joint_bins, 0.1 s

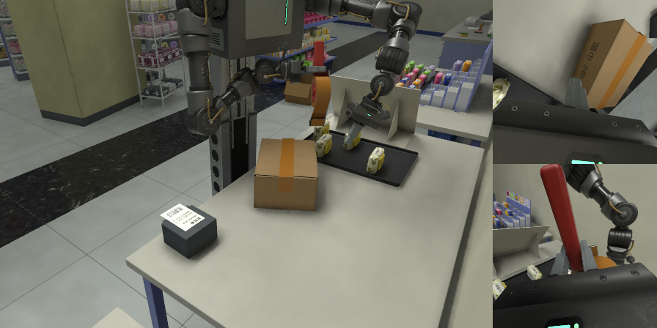R joints 15 13 -92 135 43 -33 -38, 294 121 1170, 57 82 0, 73 -50 47, 22. L joints 82 21 -110 88 -49 11 124, 494 77 978, -17 -39 -91, -52 -75 42, 0. Torso joints 913. Base. Camera 1155 -847 1494, -70 51 -49, 59 81 0

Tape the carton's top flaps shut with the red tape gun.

155 150 132 132 91 116 178 0 128 127 128 127 128 129 128 2 128 128 128 128
